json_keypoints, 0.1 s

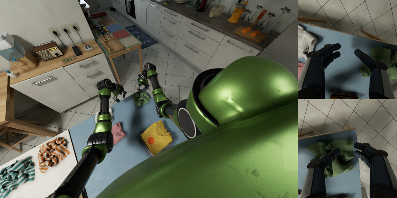R 592 -331 865, 0 0 -100, -8 -100 0, 33, tips 0 -26 145, 12 24 147, -12 24 147. L 603 -108 893, 0 4 -100, 13 -99 -4, 34, tips 0 26 146, 12 -25 147, -12 -25 147. Base. Camera 91 -42 1619, 43 -30 -85, -58 -82 0
{"right": {"points": [591.8, -330.5, 984.9, 593.9, -304.3, 864.8, 589.6, -357.2, 864.9], "thumb": [0.0, -25.8, 145.5], "index": [11.5, 24.3, 146.8], "middle": [-11.5, 24.4, 147.0]}, "left": {"points": [603.0, -112.7, 1012.9, 606.8, -134.6, 892.0, 599.9, -81.4, 894.1], "thumb": [0.0, 26.2, 145.6], "index": [11.5, -24.6, 146.6], "middle": [-11.5, -24.6, 146.8]}, "base": [0.0, 0.0, 0.000]}

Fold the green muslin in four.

{"right": {"points": [591.8, -330.8, 965.7, 594.1, -304.5, 845.7, 589.8, -357.6, 845.8], "thumb": [0.0, -26.4, 145.4], "index": [11.5, 24.9, 146.8], "middle": [-11.5, 24.5, 147.0]}, "left": {"points": [601.6, -143.8, 1011.0, 605.5, -167.9, 890.5, 597.2, -114.7, 891.6], "thumb": [0.0, 26.3, 145.6], "index": [11.5, -24.0, 146.5], "middle": [-11.5, -24.9, 146.8]}, "base": [0.0, 0.1, 0.000]}
